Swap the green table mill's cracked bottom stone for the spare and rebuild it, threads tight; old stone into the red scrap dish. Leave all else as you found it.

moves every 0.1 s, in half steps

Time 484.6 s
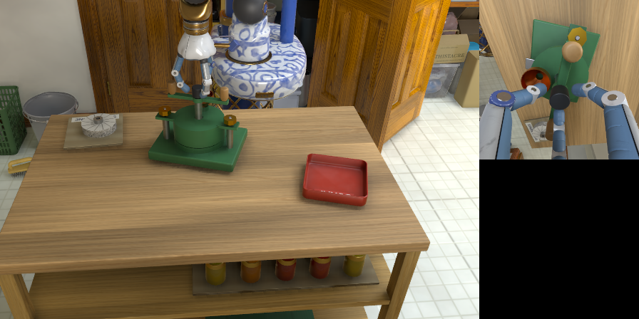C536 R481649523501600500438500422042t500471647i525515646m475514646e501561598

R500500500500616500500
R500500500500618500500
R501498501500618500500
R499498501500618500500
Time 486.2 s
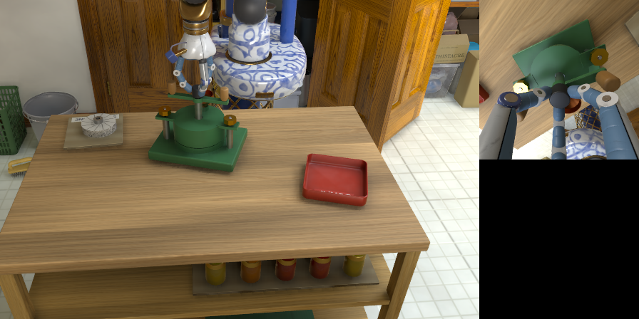C536 R481649523501600500455501589024t500481646i519511646m483509646e509561596

R499498501500408500500
R499498501500390500500t500511495i488491494m513493493
R500498500500384500500t500512494i487490493m515492492
R500498500499382501500t500513494i485489492m517491491
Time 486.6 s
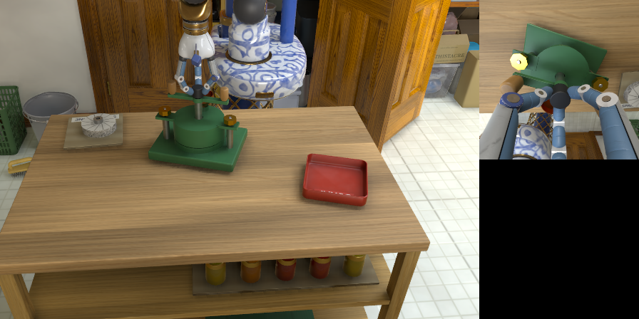C536 R481649523501600500406501535023t500482646i518512646m483509646e506561597

R500498500499380501500i485488491m517491490
R500498500500380500500t500513494e477500507
R501498499500382500500
R501498499500384500500
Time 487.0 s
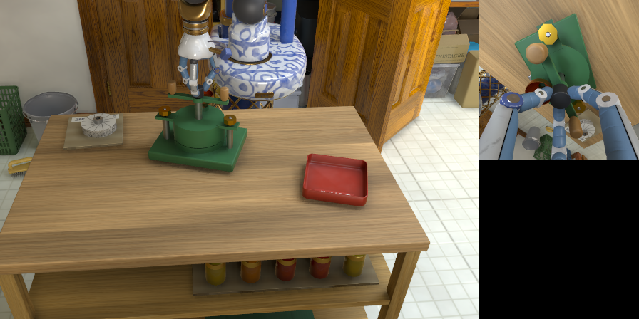C536 R481649523501600500413501450023t500482646i518512646m484509646e502561598

R501498499500382500500
R503498497500382500500
R504498499499382499500
R504498499501380499500
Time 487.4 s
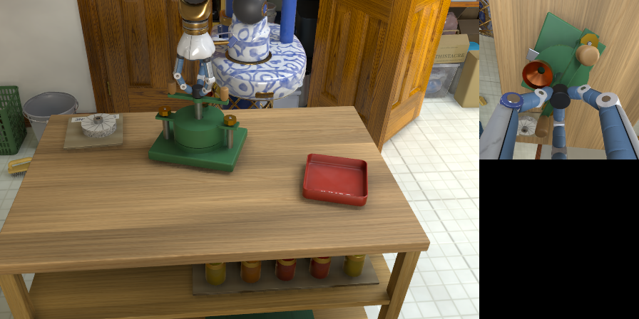C536 R481649523500600500482500402023t500482646i518512646m483509646e498561599

R504498499501380499500
R506498500500382500500
R504498502500382500500
R504498502500382500500m518492490e476504506
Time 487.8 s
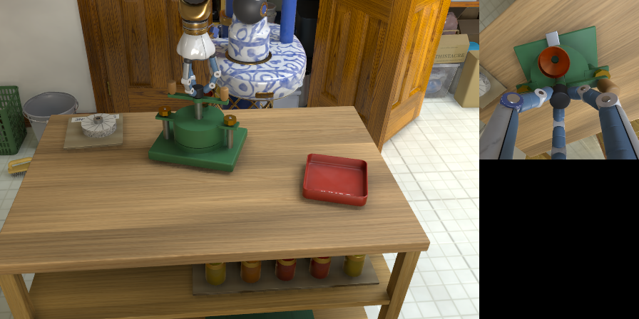C536 R481649523500600500564500423023t500482646i517512646m483509646e495562600

R504500502501380499500
R506500503501382499500
R506500503501384499500
R504500504501382499500
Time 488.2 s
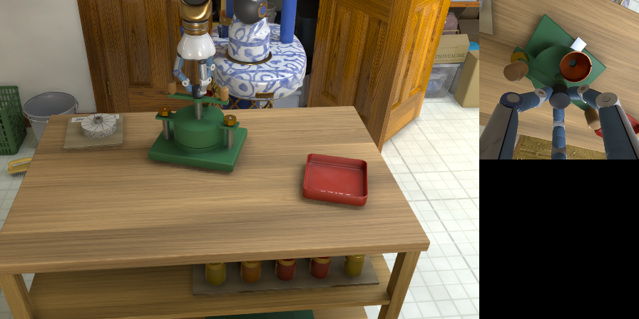C536 R481649522501600500600499499023t500481646i517511645m483509646e490563601

R503500503500382500500i487488492m518493491
R501500504500384500500t500511495i489490494m515494493
R501500504501402499500t500504498i495496498m506498498
R501500504501424499500t500499500i500501500m499500500
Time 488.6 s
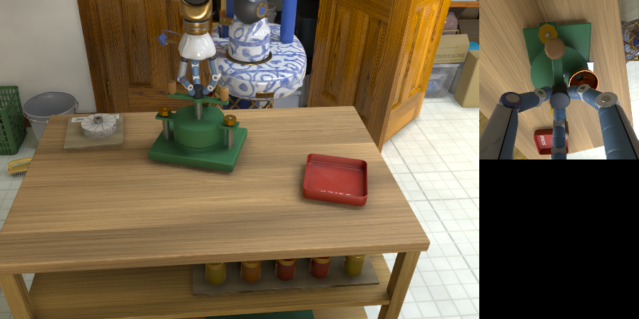C536 R481649522501600500569500572023t500481646i518511646m483509646e486564602

R500500503501456499500t500499500i501501500
Rt500499500i501501500m498501500
Rt500499500i502501500m499502500
R501500501500500500500t500495500i505502500m496503500
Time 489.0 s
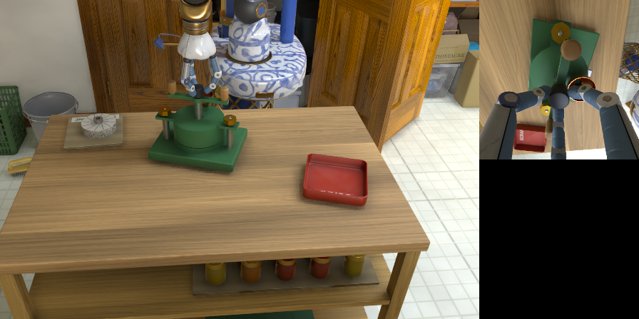C536 R481649523501600500554499584028t500478647i519512646m481510646e484565602

Rt500492499i506503500m495504500
R500500500500502500500i504502500
R500500500500528500500t500497500
R500500500500562500500
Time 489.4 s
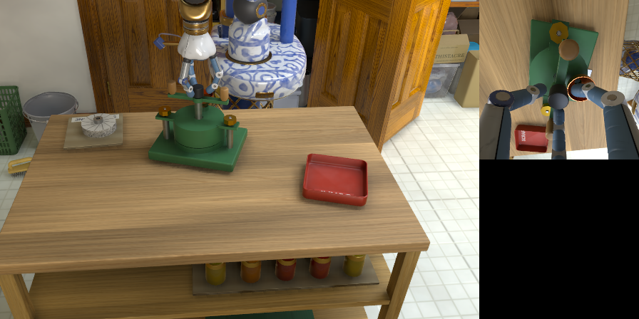C536 R481649523501600500560499580040t500471646i524515646m476513646e485564602

R500500500500590500500m499501500
R500498500500606500500
R500498500500616500500
R500498500500618500500i501500501
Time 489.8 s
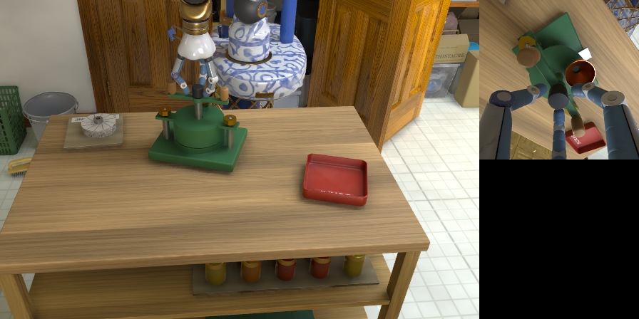C536 R481649523501600500598499518041t500471647i524515646m475514646e490563601

R499500501501618501500e516496496
R500500500500618500500
R500500500500618500500
R500498500500618500500
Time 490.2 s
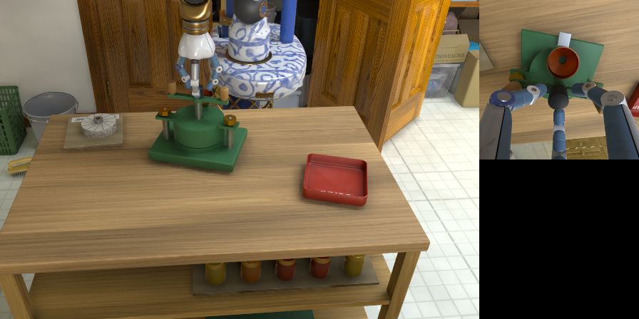C536 R481649523501600500577499436042t500471647i525515647m475514646e494562600

R500498500500618500500
R500498500500618500500
R500500500500618500500
R500500500500616500500
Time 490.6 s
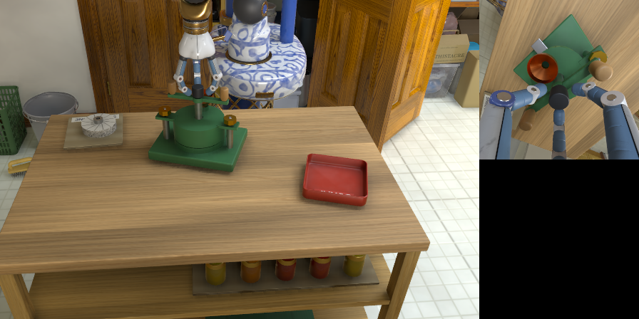C536 R481649523501600500501500400042t500471647i525515647m475514646e498561599

R501500501500618500500
R501500501500618500500
R500500500500618500500
R500500500500618500500
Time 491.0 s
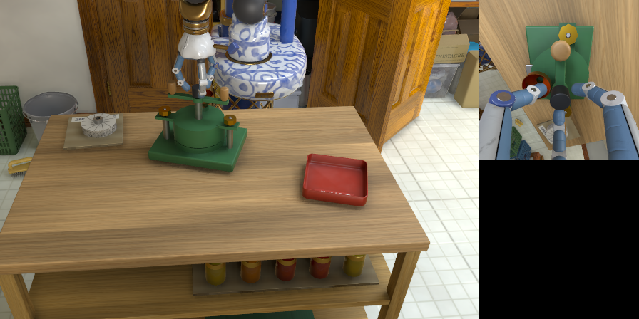C536 R481649523501600500424500435042t500471647i525515647m475514646e502561598

R500498500500616500500
R500498500500616500500
R500500500500618500500
R500500500500618500500t500502500i498499500m501499500
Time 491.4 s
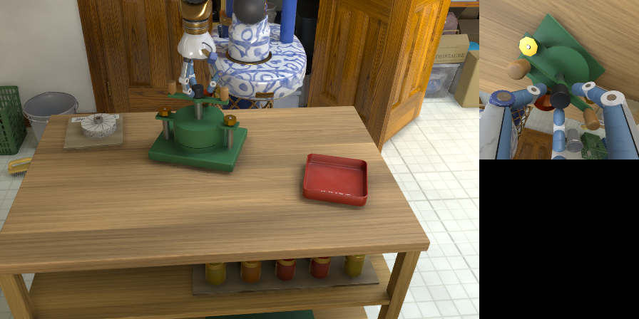C536 R481649523501600500401501516042t500471647i525515647m475514646e505561597

R500500500500618500500t500505500i495497500m504498500e510500496
R500500500500616500500t500505500
R500500500500600500500t500505500i495497500m504498500
R501500501500578500500t500505500i495497500m504498500
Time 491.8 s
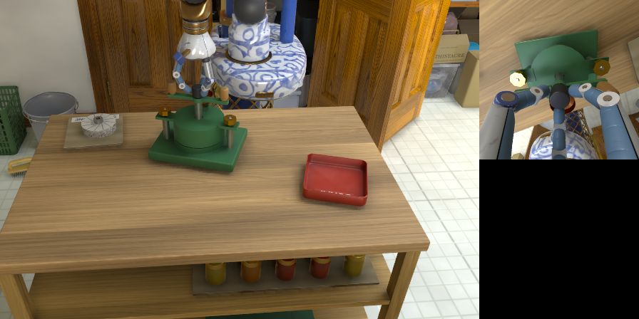C536 R481649523501600500445501583032t500476647i521512647m479512646e508561596

R501500501500546500500t500505500i495497500m504498500
R500500500500518500500t500501500i499500499m504498500
Rm504497500
Rt500499500m504497500
